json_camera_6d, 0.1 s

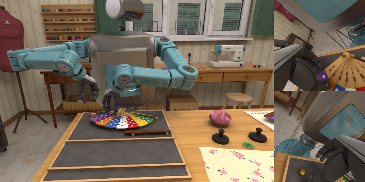R -231 37 824, 1 95 30, 48 -27 84, 42, tips 15 18 125, 21 75 126, 4 75 126. L -124 97 823, -8 97 24, 66 23 -71, 36, tips 15 -21 124, 22 -71 125, 4 -73 125. Base. Camera 385, -1 -95 -30
{"right": {"position": [-0.231, 0.037, 0.824], "rotation": [-0.879, -0.135, 0.456, 0.476, -0.270, 0.837], "gripper": 0.042, "thumb": [0.015, 0.018, 0.125], "index": [0.021, 0.075, 0.126], "middle": [0.004, 0.075, 0.126]}, "left": {"position": [-0.124, 0.097, 0.823], "rotation": [0.745, -0.105, 0.659, 0.663, 0.228, -0.713], "gripper": 0.036, "thumb": [0.015, -0.021, 0.124], "index": [0.022, -0.071, 0.125], "middle": [0.004, -0.073, 0.125]}, "base": [0.000, 0.000, 0.000]}

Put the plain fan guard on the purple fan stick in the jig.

{"right": {"position": [-0.231, 0.037, 0.824], "rotation": [-0.879, -0.135, 0.456, 0.476, -0.270, 0.837], "gripper": 0.042, "thumb": [0.015, 0.018, 0.125], "index": [0.021, 0.075, 0.126], "middle": [0.004, 0.076, 0.126]}, "left": {"position": [-0.124, 0.097, 0.823], "rotation": [0.745, -0.105, 0.659, 0.663, 0.228, -0.713], "gripper": 0.041, "thumb": [0.015, -0.019, 0.124], "index": [0.022, -0.074, 0.125], "middle": [0.004, -0.075, 0.125]}, "base": [0.000, 0.000, 0.000]}
